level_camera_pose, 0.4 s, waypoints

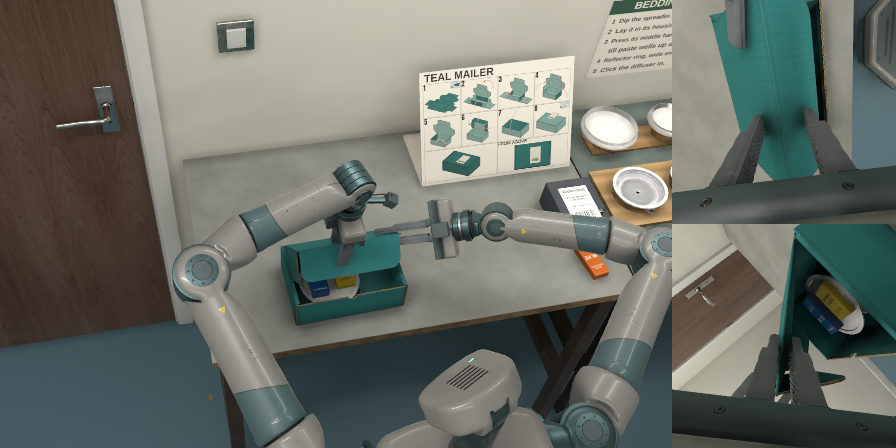R 176 1453 1119, -93 36 9, 18 65 -74, 13. L 82 1434 1066, -4 99 13, 24 13 -96, 50. Base. Camera 1623, 4 78 62, 100 -5 0
R544863530407536509518565426013 L520858517496599513524513404050 B500500500

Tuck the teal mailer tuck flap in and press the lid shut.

R558865531407536509518564426057 L521863515493596526524527407050 B501499500
